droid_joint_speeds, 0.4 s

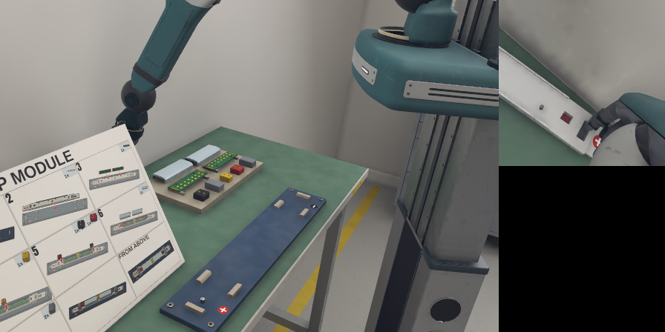R joints 10 84 69 11 17, 632 -80 41, -29 23 -93, 85 -39 -37, 72, tips 15 -12 123, 16 105 124, 6 44 74. Torso joints 936. Base. Camera 343 906 606, -1 -90 -43, -100 -3 9

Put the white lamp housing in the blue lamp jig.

[0.21, -0.06, 0.16, -0.10, -0.20, 0.26, 0.000, 0.000, 0.000, 0.000, 0.000, 0.000, 0.000, 0.000, 0.000, 0.000, 0.000, 0.000, 0.000]
